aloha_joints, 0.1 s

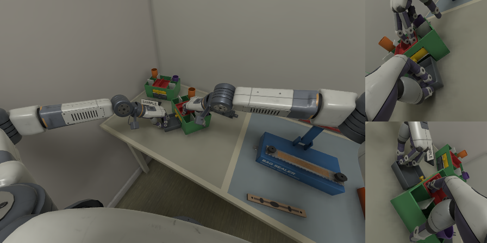R joints 94 21 -104 100 65 -43 26, 541 65 87, 17 -4 -98, 45 89 5, 96, tips 15 -10 124, 25 107 124, 6 105 124, -10 40 66, -22 39 60. L joints 70 70 -88 112 89 -29 -16, 508 212 34, 12 -16 -98, -61 77 -20, 0, tips 15 -39 124, 24 -51 126, 6 -53 125, -10 -43 56, -22 -42 51. Torso joints 628. Base. Head 14 49. Camera 123 18 537, 64 16 -75, 24 -97 0
[1.214, 1.214, -1.544, 1.961, 1.549, -0.498, -0.271, 0.00, 0.015, -0.039, 0.124, 0.024, -0.051, 0.126, 0.006, -0.053, 0.125, -0.010, -0.043, 0.056, -0.022, -0.042, 0.051, 1.635, 0.369, -1.807, 1.750, 1.140, -0.753, 0.458, 1.00, 0.015, -0.010, 0.124, 0.025, 0.107, 0.124, 0.006, 0.105, 0.124, -0.010, 0.040, 0.066, -0.022, 0.039, 0.060, 0.628, 0.000, 0.000, 0.000, 0.240, 0.851]

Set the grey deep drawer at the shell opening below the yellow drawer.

[1.215, 1.204, -1.543, 1.948, 1.542, -0.499, -0.260, 0.00, 0.019, -0.054, 0.119, 0.021, -0.041, 0.122, 0.006, -0.047, 0.122, -0.011, -0.042, 0.056, -0.022, -0.042, 0.051, 1.633, 0.348, -1.822, 1.723, 1.182, -0.770, 0.426, 0.99, 0.015, -0.010, 0.124, 0.027, 0.112, 0.120, 0.008, 0.099, 0.127, -0.010, 0.040, 0.067, -0.021, 0.039, 0.060, 0.628, 0.000, 0.000, 0.000, 0.238, 0.851]
